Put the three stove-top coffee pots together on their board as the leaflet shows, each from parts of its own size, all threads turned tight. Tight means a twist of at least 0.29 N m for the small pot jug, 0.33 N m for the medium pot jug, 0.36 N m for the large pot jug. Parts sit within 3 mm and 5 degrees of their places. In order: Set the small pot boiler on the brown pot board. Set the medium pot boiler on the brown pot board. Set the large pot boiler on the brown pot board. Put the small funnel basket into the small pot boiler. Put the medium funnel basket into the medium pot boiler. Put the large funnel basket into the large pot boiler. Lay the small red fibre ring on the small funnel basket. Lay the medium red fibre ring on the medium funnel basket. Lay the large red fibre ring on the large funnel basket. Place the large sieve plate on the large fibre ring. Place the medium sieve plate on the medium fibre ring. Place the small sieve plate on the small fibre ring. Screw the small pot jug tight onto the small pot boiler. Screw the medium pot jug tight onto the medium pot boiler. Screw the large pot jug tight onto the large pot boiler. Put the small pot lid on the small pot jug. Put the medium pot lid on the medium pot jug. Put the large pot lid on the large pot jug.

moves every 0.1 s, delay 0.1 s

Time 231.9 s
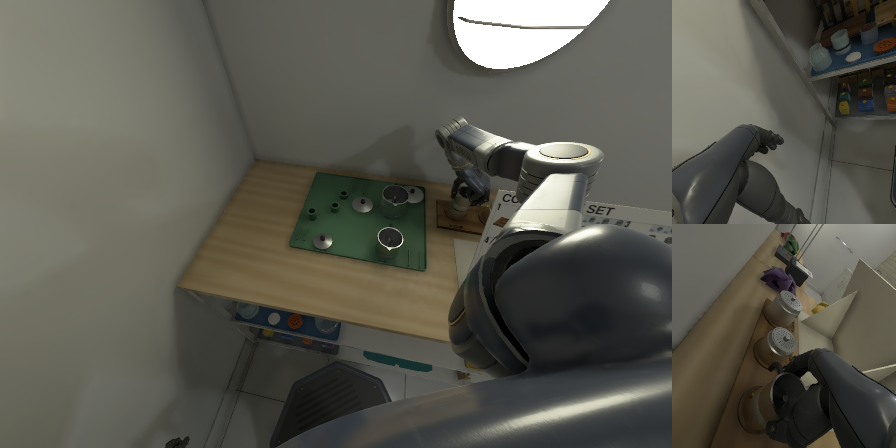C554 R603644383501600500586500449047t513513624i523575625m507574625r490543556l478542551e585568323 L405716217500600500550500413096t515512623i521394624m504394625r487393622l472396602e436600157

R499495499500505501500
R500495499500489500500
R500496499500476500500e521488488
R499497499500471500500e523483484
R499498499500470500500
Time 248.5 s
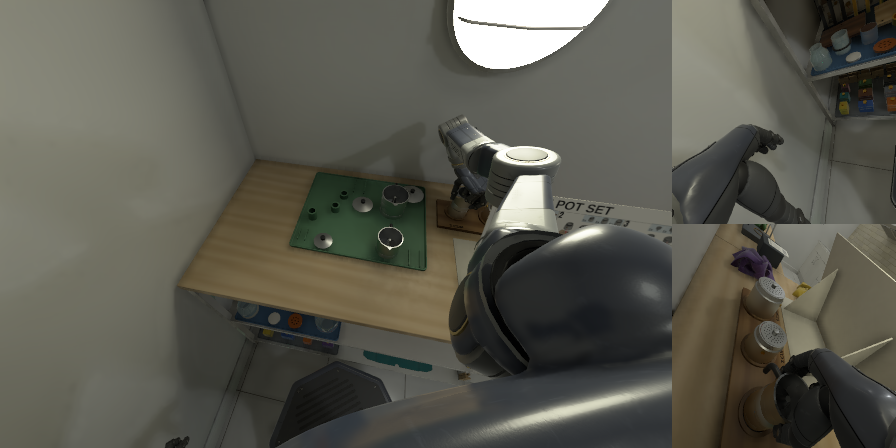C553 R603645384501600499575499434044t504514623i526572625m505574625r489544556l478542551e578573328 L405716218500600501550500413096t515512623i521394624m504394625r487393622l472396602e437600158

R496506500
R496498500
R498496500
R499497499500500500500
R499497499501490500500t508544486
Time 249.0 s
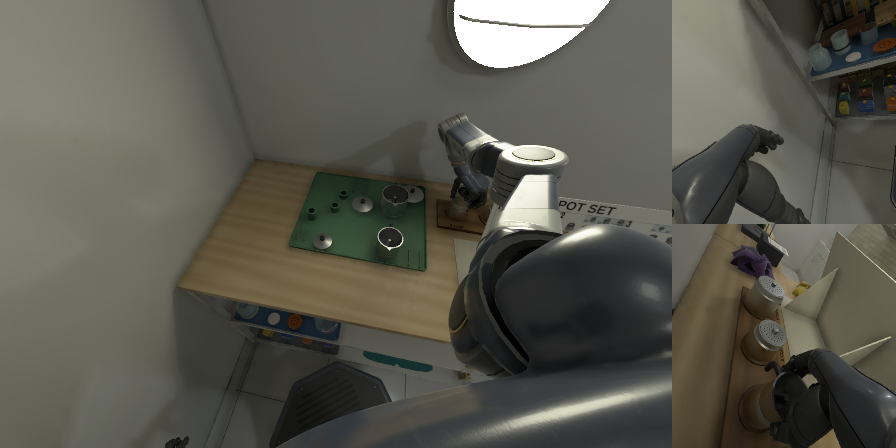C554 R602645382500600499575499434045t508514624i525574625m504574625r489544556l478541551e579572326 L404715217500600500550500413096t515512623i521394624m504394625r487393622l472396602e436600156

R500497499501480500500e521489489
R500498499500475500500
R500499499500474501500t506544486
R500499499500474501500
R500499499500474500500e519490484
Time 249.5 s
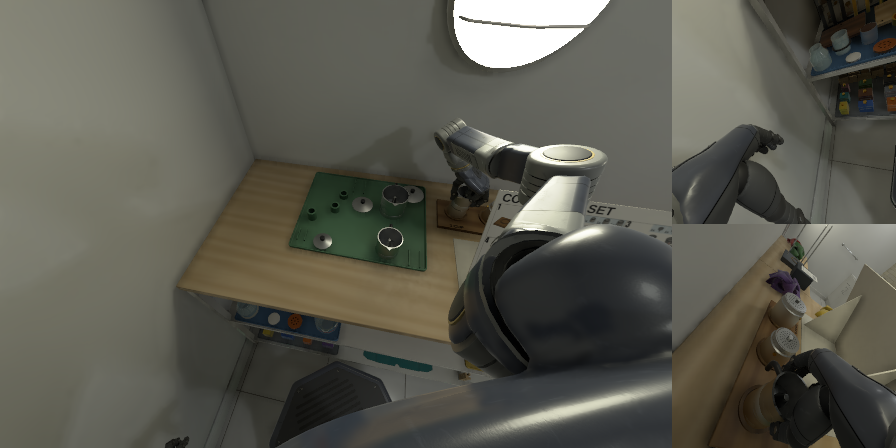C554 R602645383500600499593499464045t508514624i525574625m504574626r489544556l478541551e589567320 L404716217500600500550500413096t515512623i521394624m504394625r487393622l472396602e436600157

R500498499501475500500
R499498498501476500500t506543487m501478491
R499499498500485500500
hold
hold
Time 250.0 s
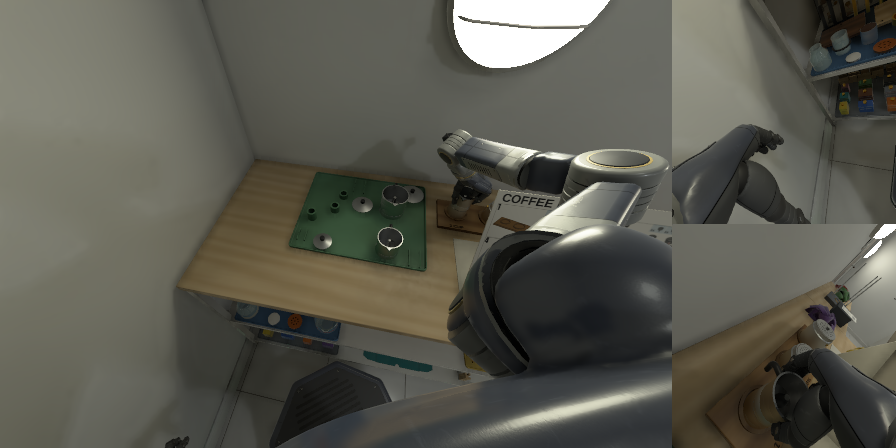C554 R602645383501600500600499505045t507514623i525574625m505574626r489544556l478541551e597563312 L404716217500600500550500413096t515512623i521394624m504394625r487393622l472396602e436600157

hold
R500510498e498504502
R500519498500502501500e495509505
R498518499500511501500t513544487
R499519499499521502500
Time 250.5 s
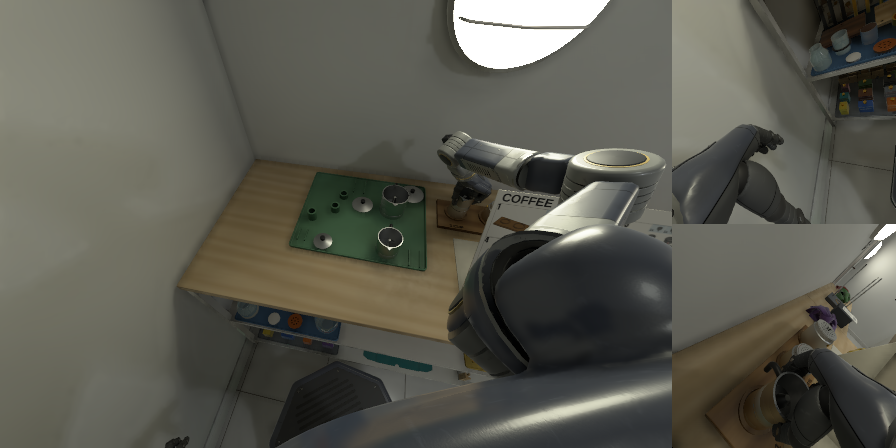C553 R603646384501600501600499505044t505514623i525573625m505574625r490544556l478541551e597564314 L405716218500600501550500413096t515512623i521394624m504394625r487393622l472396602e437600158

R498519499499526502500
R497518499500527502500
R496518499500528502500
R496518498500528502500
R496518499500528502500
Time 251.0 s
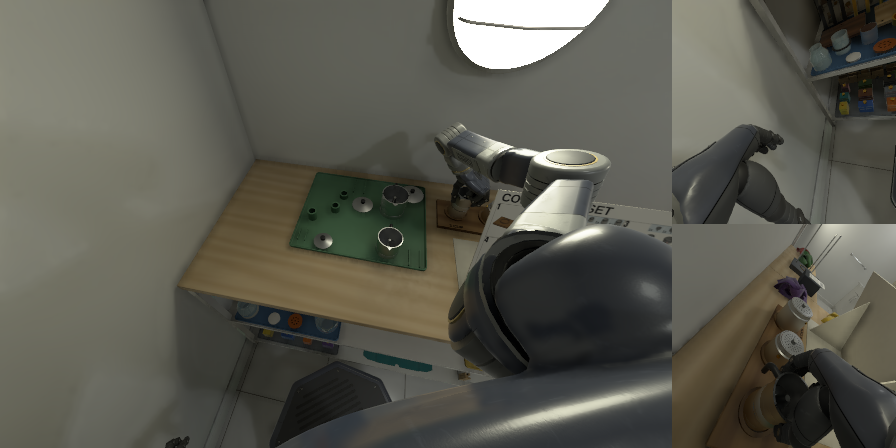C553 R604646384502600500593498462043t503514623i526572625m506573625r489544556l478542551e588570322 L405716218500600501550500413096t515512623i521394624m504394625r487393622l472396602e437600158

R496518499500526501500
R496518499500517501500
hold
R496518500501503502500
hold
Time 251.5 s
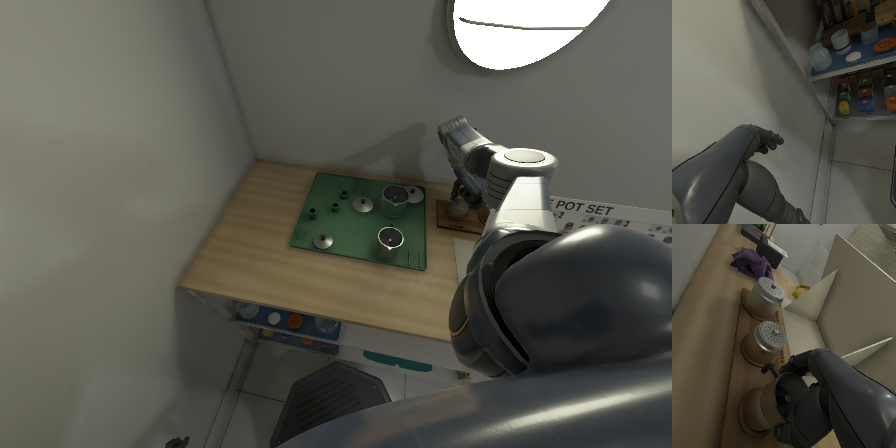C553 R604646384502600499575498434043t503514623i526572625m506573625r489544556l478542551e578574329 L405716218500600501550500413096t515512623i521394624m504394625r487393622l472396602e437600158

hold
R496509500
R496502500e504495499
R498500501
hold
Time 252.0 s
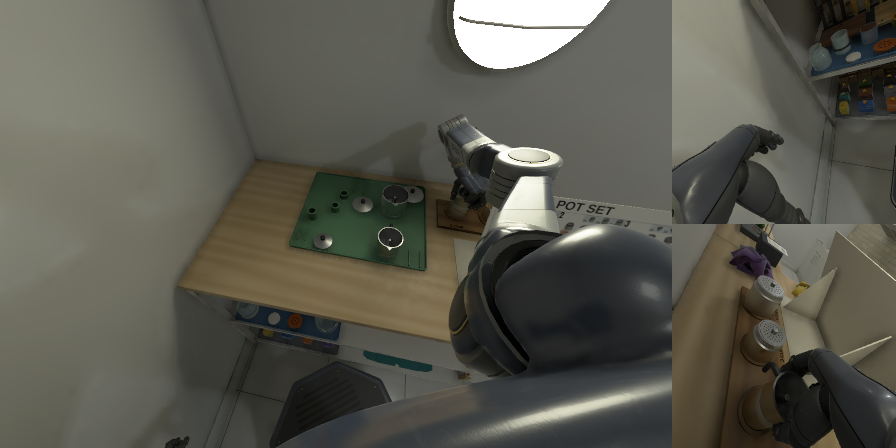C554 R603645383501600499574499433044t506514623i526573625m505574625r490544556l478541551e579572327 L405716217500600500550500413096t515512623i521394624m504394625r487393622l472396602e436600157

Rt510544486
hold
R499501499t506534492i497483496m501484495
Rt502512499i499494499m500494499
Rt500499500i500501500m500501500
Rt500498500i500502500m499502500
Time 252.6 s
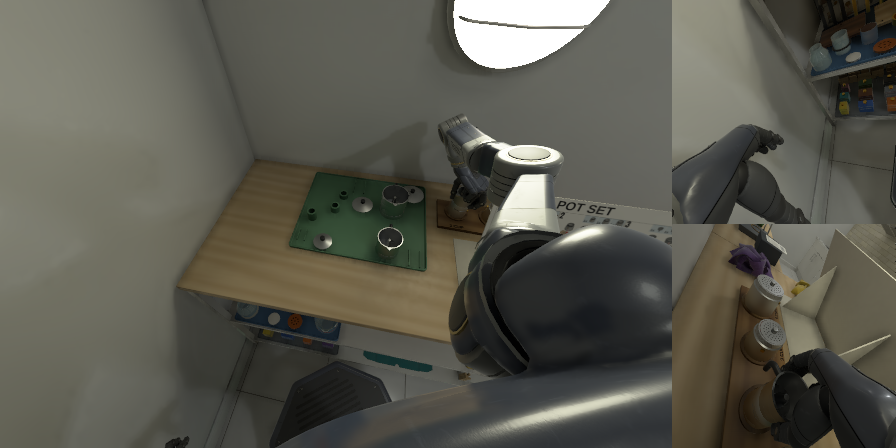C554 R602645383500600500574500433046t507514623i526574625m505574625r489544556l478541551e578572327 L404716217500600500550500413096t515512623i521394624m504394625r487393622l472396602e436600157

Rt501497500i500503500m500503500
R500500499500500500500t501496500i500504500m500504500
R500500499t504491500i499512500m501511500r500498503l500499504
Rt505488500i498515500m501515500r501496504l500499503
Rt506492501r500498504l501498506
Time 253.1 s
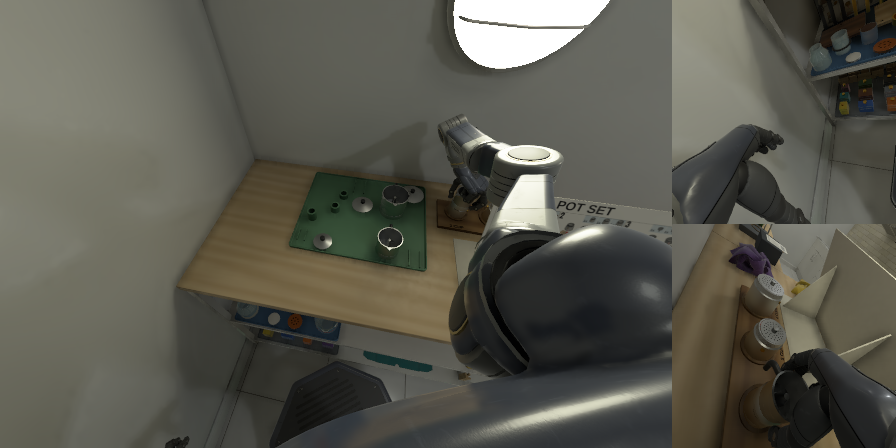C554 R602646383500600500574500433062t509506624i526584625m505583625r490542557l478541553e578572327 L405716217500600500550500413096t515512623i521394624m504394625r487393622l472396602e436600157

Ri499505500r500498505l501500503
Rt503500501r500500508l500500503
Rr500500508l500500502
Rt501501500r500501507
R501500499r500501505
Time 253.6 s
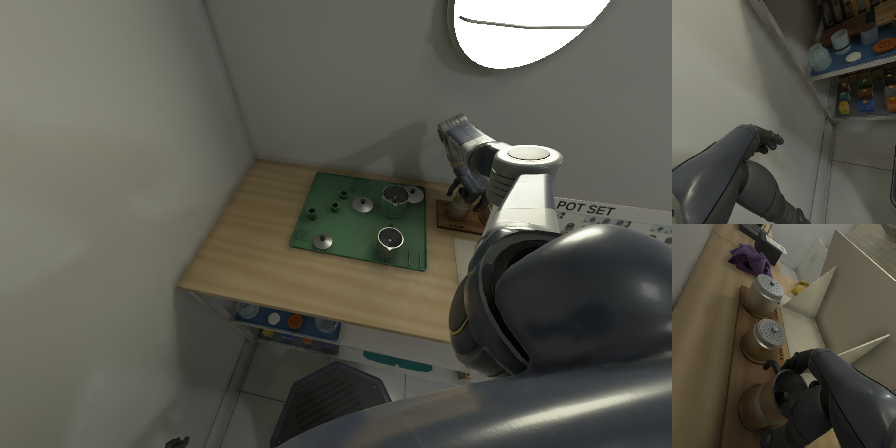C554 R602645383500600499574499433077t515500625i524592625m506592625r490540566l478540558e578572327 L405716217500600500550500413096t515512623i521394624m504394625r487393622l472396602e436600157

R501499499l501500501
R501498499
R501497499r500500501
Rl500499501
Rr500500499
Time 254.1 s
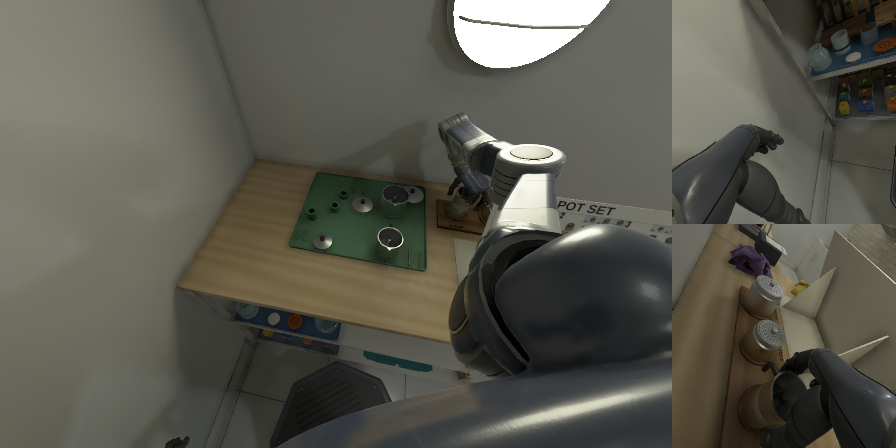C554 R602645383500600499574500433076t515501624i524592625m506592625r490540569l479540559e579571327 L404716217500600500550500413096t515512623i521394624m504394625r487393622l472396602e436600157

Rr500500498
hold
Rr500500498
hold
R500498499t500496500i499504500m500505500
R500492499t500493500i499507500m500507500
R499484499
R498475498500499500500i500503500
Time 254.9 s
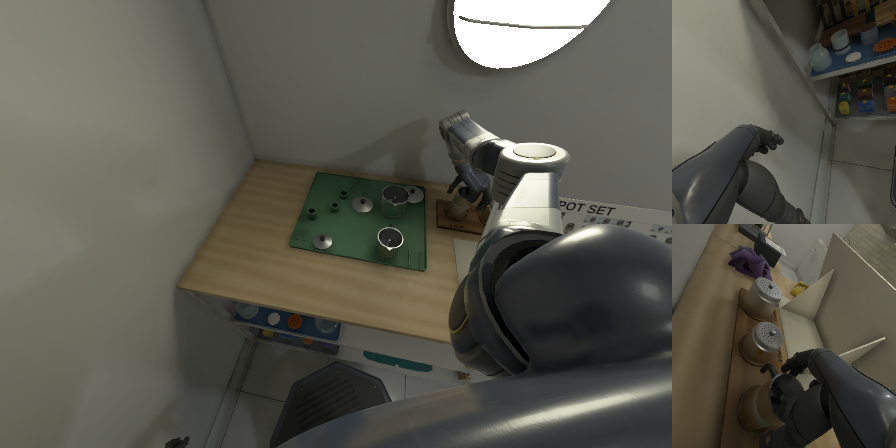C554 R602642383500600500574500433086t515496624i523598625m506597625r490540567l479539560e579571327 L405716217500600500550500413096t515512623i521394624m504394625r487393622l472396602e436600157

R495470498500498500500
R484472499500492500500
R471478497500486500500e511480494
R465487495500483500500
R464494493500482500500
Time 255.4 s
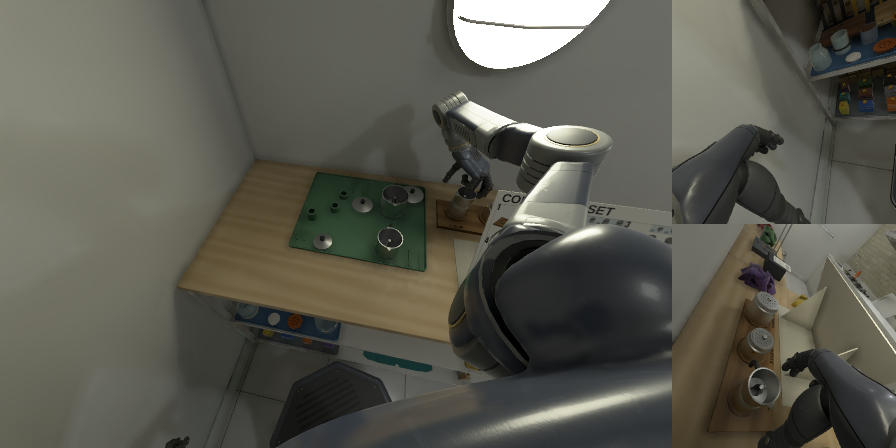C554 R593629382501600500583499445090t515494624i523599625m506599625r490540567l479539560e585562324 L404716217500600500550500413096t515512623i521394624m504394625r487393622l472396602e436600157

R465499492500482501500
R466501491500482501500
R467503489500481500500e503495497
R468504486500481500500e502493498
R469505484500482501500
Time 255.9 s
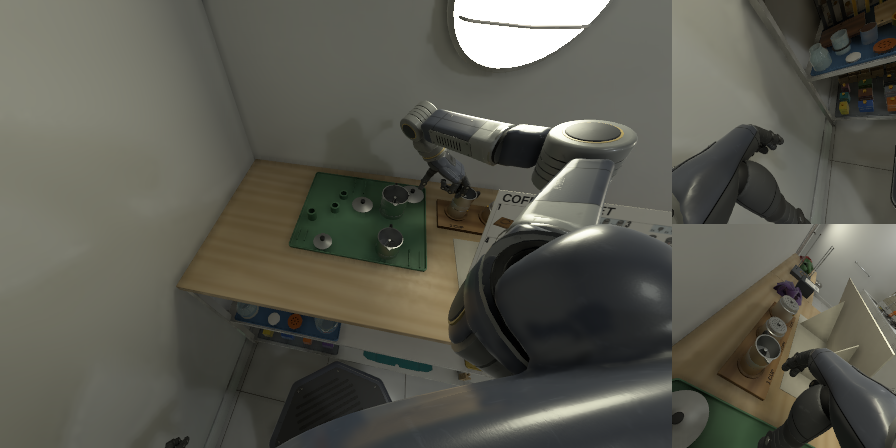C554 R574629377501600500597499478090t515494624i523599625m506599625r490540567l479539560e588558321 L404715217500600500550500413096t515512623i521394624m504394625r487393622l472396602e436600157

R470505483500482501500
R471507481500482500500
R473508479500482500500
R474508478500482500500e500499500
R475509476500481500500e500498500
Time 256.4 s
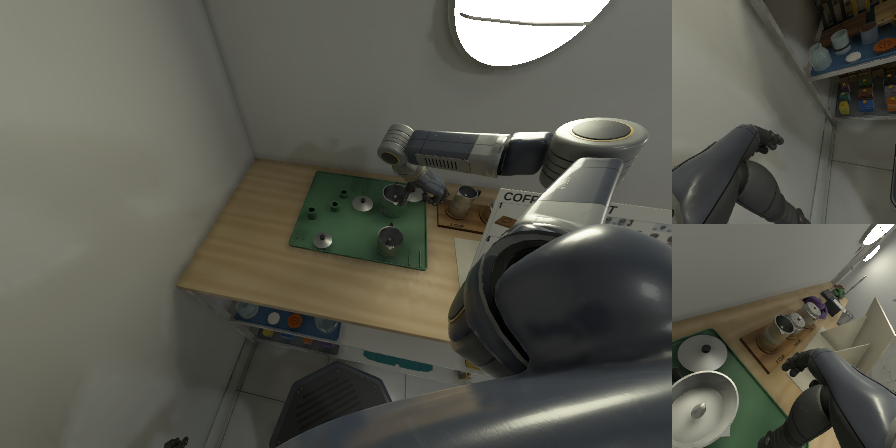C554 R558632367500600500599500512090t515494624i523599625m506599625r490540567l479539560e590557320 L405715217500600500550500414096t515512623i521394624m504394625r487393622l472396602e436599156

R475510473499481501500e500500500
R477510472499482501500
R480509473500484500500
R483508475500485500500
R487506479500488500500
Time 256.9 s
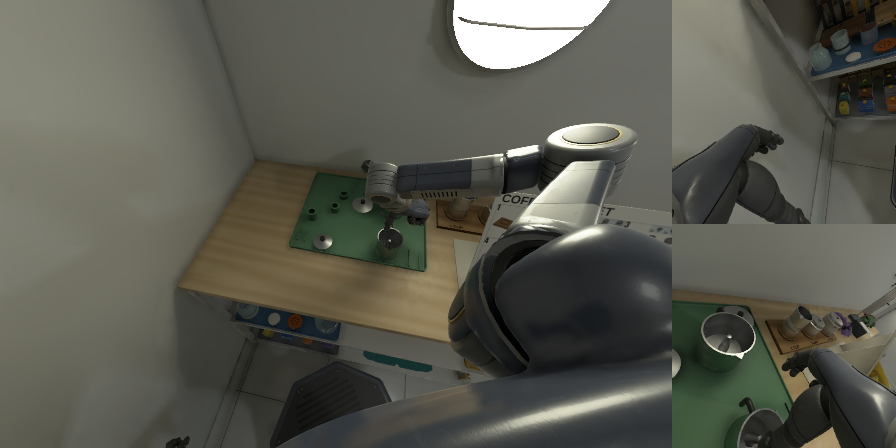C554 R545639353500600500589500545090t515494624i523599625m506599625r490540567l479539560e589559321 L405716217500600500550500413096t515512623i521394624m504394625r487393622l472396602e436601157

R491505485500492501500
R495503492
R499500497500499500500
hold
hold
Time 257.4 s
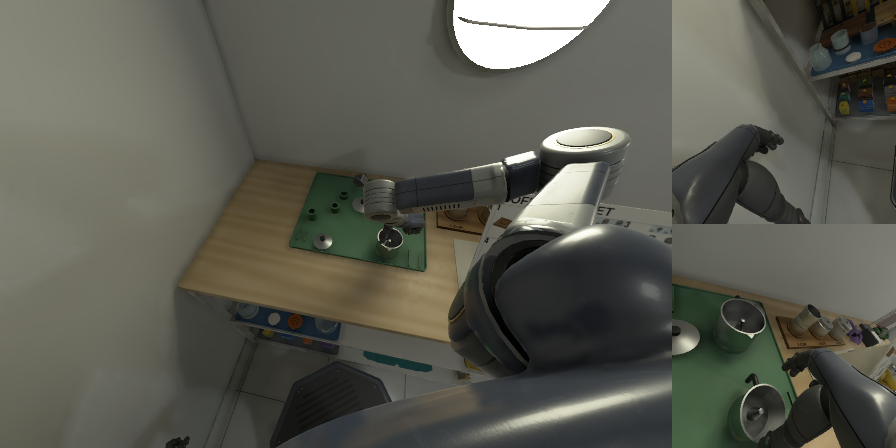C554 R542641348500600500584500554090t515494624i523599625m506599625r490540567l479539560e589560321 L405716217500600500550500413096t515512623i521394624m504394625r487393622l472396602e436600157

hold
hold
R501500500
hold
R501500499
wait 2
R494505498e493501506
R488512496
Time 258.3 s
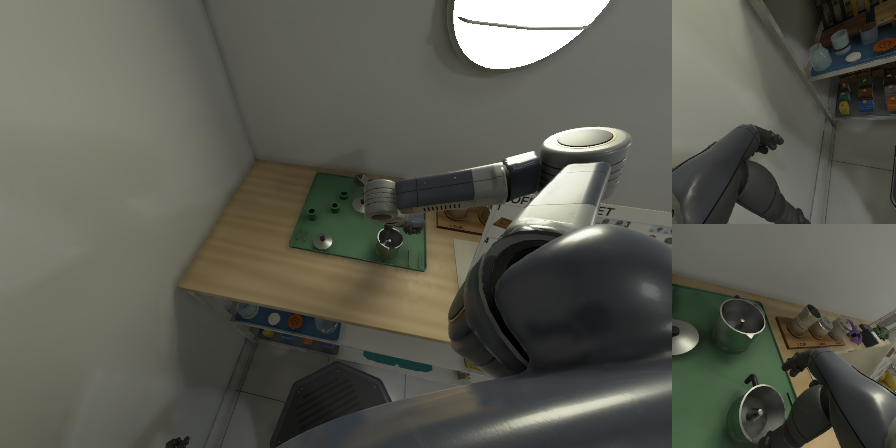C554 R542641348500600500584500554090t515494624i523599625m506599625r490540567l479539560e589560321 L405716217500600500550500413096t515512623i521394624m504394625r487393622l472396602e436600157

R490517497
R496519499
R500518499
R501515499
R500511499
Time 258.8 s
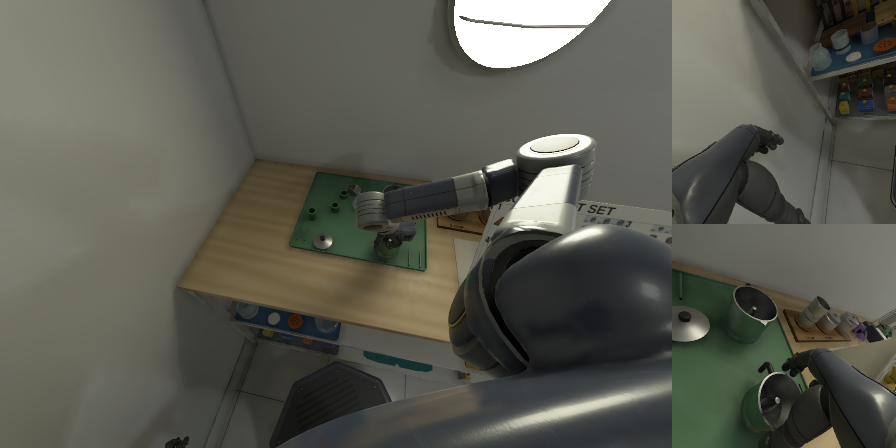C554 R539650347500600500584500554090t515494624i523599625m506599625r490540567l479539560e585566324 L405716217500600500550500413096t515512623i521394624m504394625r487393622l472396602e436600157

R500508499
hold
R500501499
hold
hold
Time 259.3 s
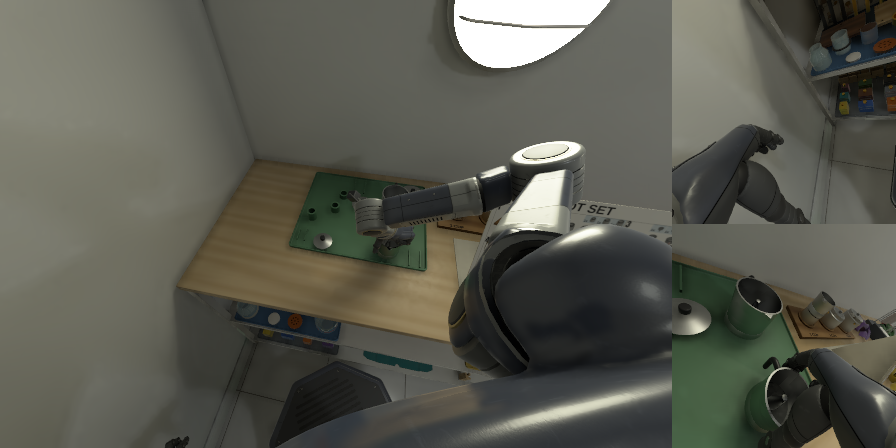C554 R539653347500600500584500554090t515494624i523599625m506599625r490540567l479539560e584568324 L405716217500600500550500413096t515512623i521394624m504394625r487393622l472396602e436600157

Rt500504500i500496500m500496500
Rt500505500i500495500m500495500
Ri500495500m500495500
Rt500504500i500495500m500495500
Rt500504500i500495500m500495500
Rt500504500i500495500m501495500
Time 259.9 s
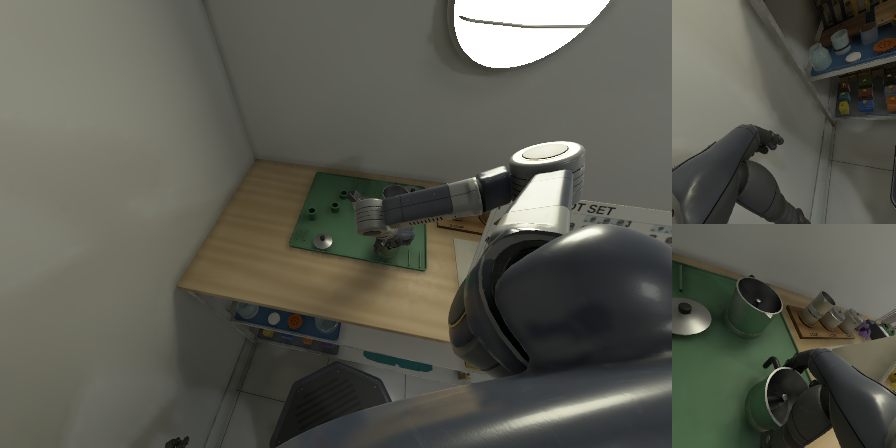C554 R539653347500600500584500554077t515500625i523592625m506592625r490540567l479539560e584569324 L405716217500600500550500413096t515512623i521394624m504394625r487393622l472396602e436600157

Rt500504500i500495500m501495500
Rt500504500i500495500m500495500
Rt500499500i500495500m500495500
Rt500499500i500495500m500495500
Rt500508500i500497500m500497500r500500499
Rt501528498i499490499m500490498r500500497l501501498
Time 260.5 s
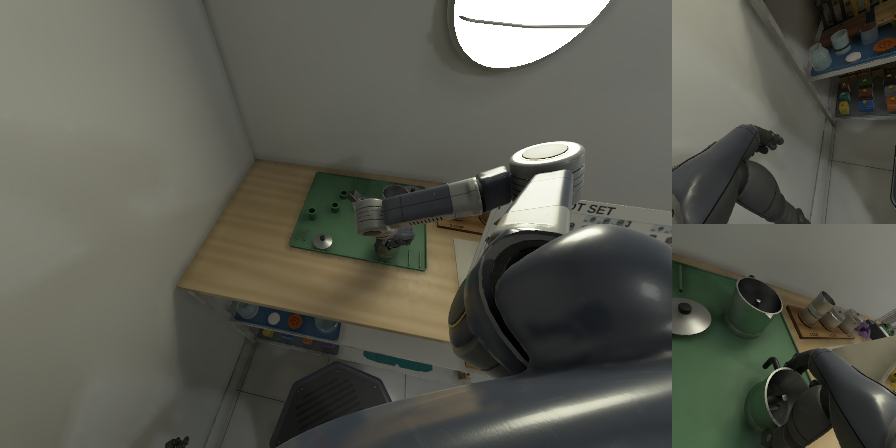C554 R539653347500600500584500554068t515502624i523585625m506585625r490540567l479539560e584569324 L405716217500600500550500413096t515512623i521394624m504394625r487393622l472396602e436600157

Rt503544492i499482498m499483496
Rt503546490i498478497m499479495r500500497l501500497
Rt504546489i498475496m499476494r500500497l500500497
Rr500500497
Rr500500497l500500498
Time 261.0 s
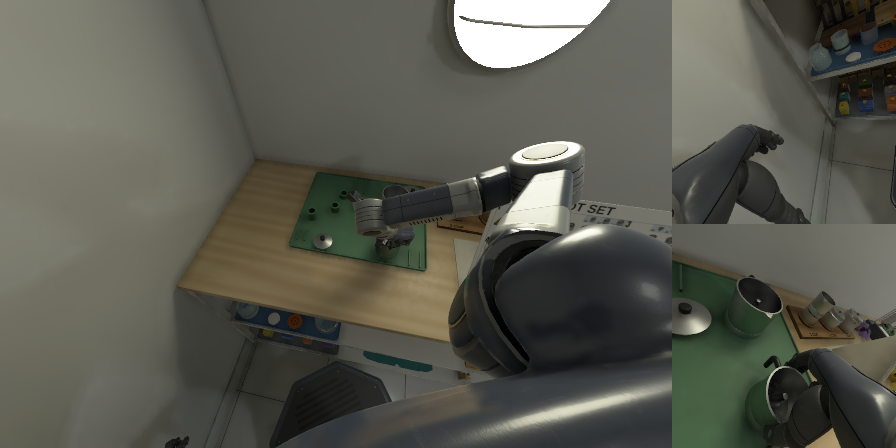C554 R539653347500600500584500554062t515508624i523585625m506585625r490540562l479539556e584569324 L405716217500600500550500413096t515512623i521394624m504394625r487393622l472396602e436600157

Rr500500497l501501498
hold
R500497499r500501497l500501498
R501488500e502490500
R503476503500501500500e504482499
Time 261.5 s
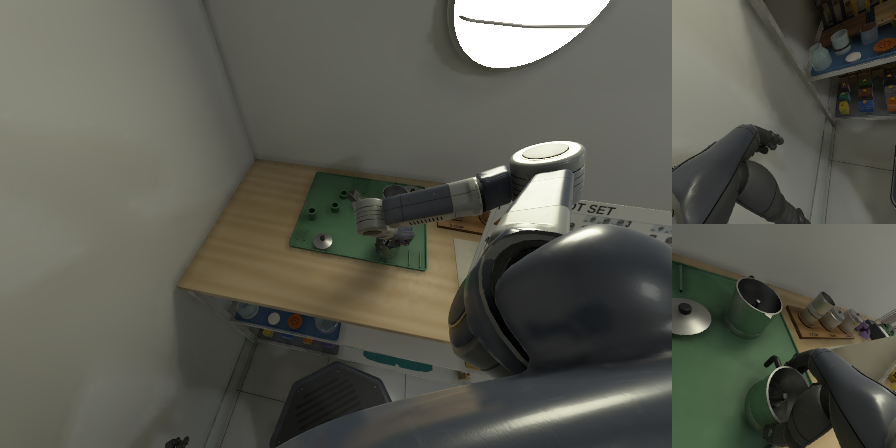C554 R539653347500600500584500554062t515508625i523585625m505585625r490541559l479540553e584568324 L405716217500600500550500413096t515512623i521394624m504394625r487393622l472396602e436600157

R510465512500504500500t503545489r499501498l500501498e509476495
R518460522500507500500e514474490
R525463529500508500500e514477488
R531469532500509500500r500502499e514479487
R535474533500510500500e512483488
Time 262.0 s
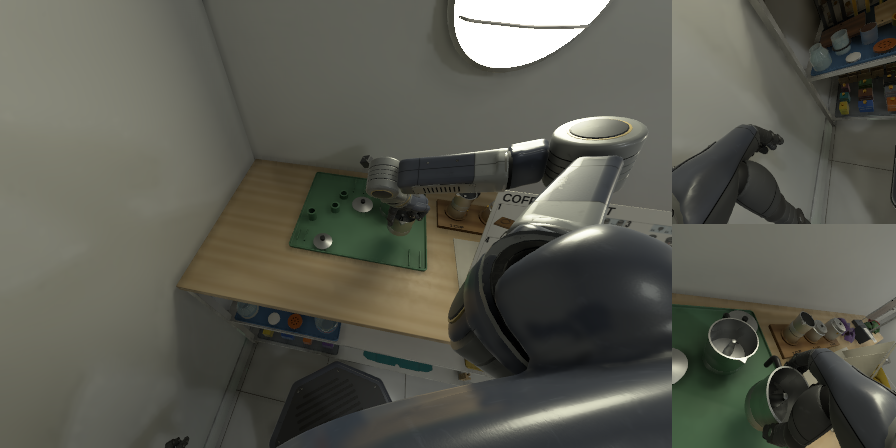C554 R547634358500600500589500545062t515508625i523585625m505585625r490542556l478542551e590556320 L405715217500600500550500413096t515512623i521394624m504394625r487393622l472396602e436600157

R538477532500510500500e509487490
R541481529500509500500e510490489
R544484526501508500500e509491489
R548486521501508500500e510494488
R550488516501507499500e511496487
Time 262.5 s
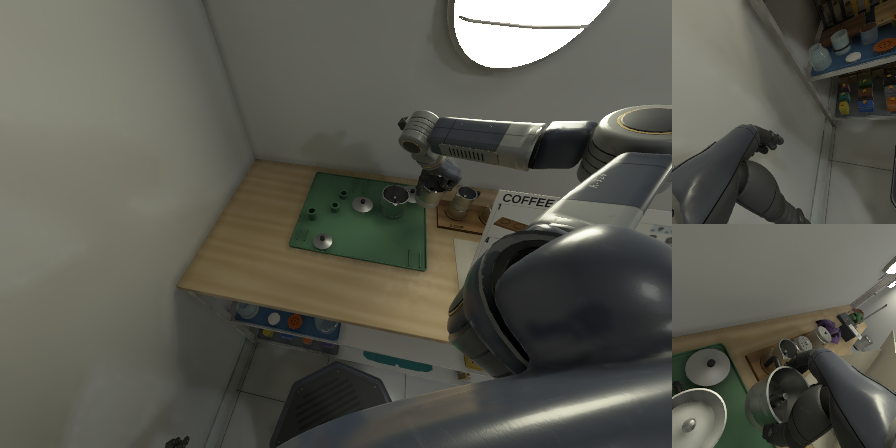C554 R570624375499600500596501528062t515508625i523585625m505585625r490543556l478542551e595549314 L405716217500600500550500413096t515512623i521394624m504394625r487393622l472396602e436600157

R552490511501505499500e512496485
R554492505500504500500e513498483
R554494499500504500500e514498480
R554497494501503500500e515498477
R553499488501502499500e515499476
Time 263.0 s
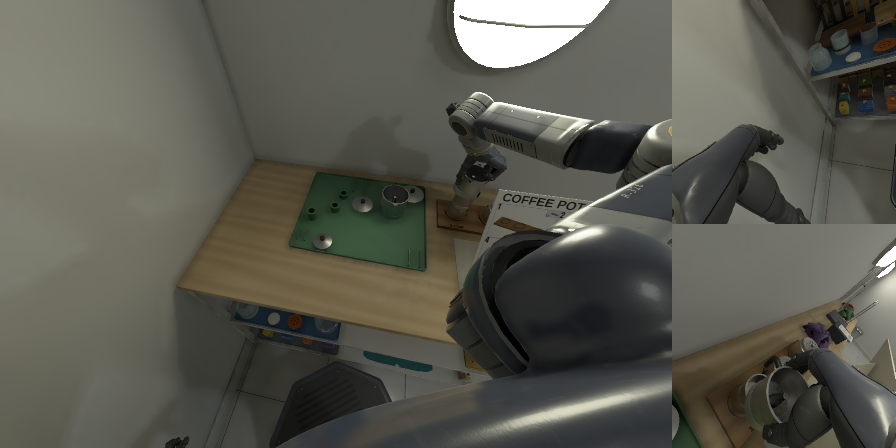C554 R599620379499600499598501519062t515508625i523585625m505585625r490543556l478542551e602548305 L404715217500600500550500413096t515512623i521394624m504394625r487393622l472396602e436600157

R551502484e514501476
R546505483t502544489i498474496m501476494e513503476
R539508483e511506479
R527511487e507506486
R516511491
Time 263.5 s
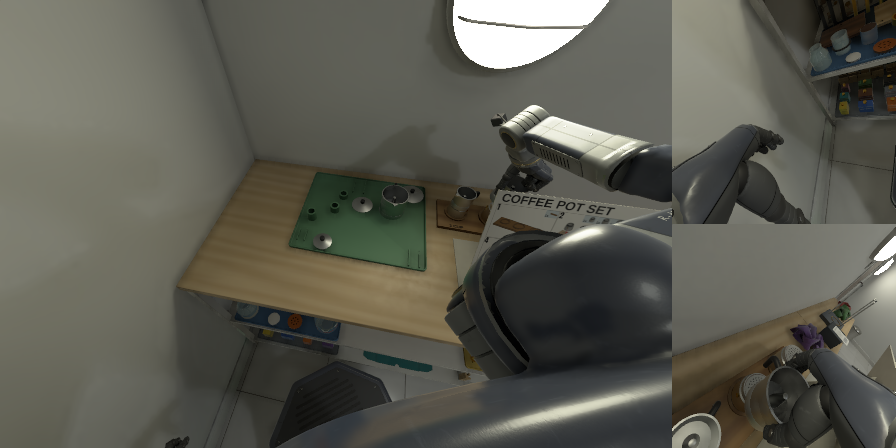C554 R623623372500600500598500518062t514508624i524585625m507585625r490543556l478542551e609549292 L404716217500600500550500413096t515512623i521394624m504394625r487393622l472396602e436600157

R507506496
hold
hold
hold
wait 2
R498498499t505545489
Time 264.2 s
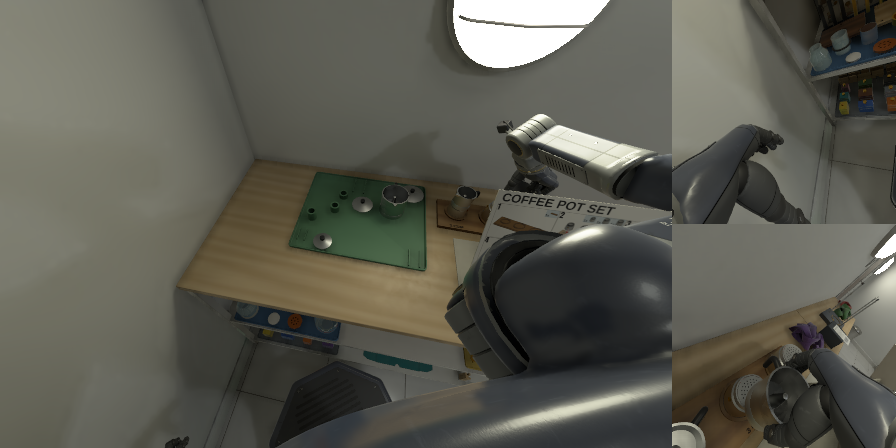C554 R627626370500600500598500518062t514508624i524585625m507585625r490543556l478542551e610551290 L404715217500600500550500413096t515512623i521394624m504394625r487393622l472396602e436600157

hold
hold
hold
R503504505
R507509511
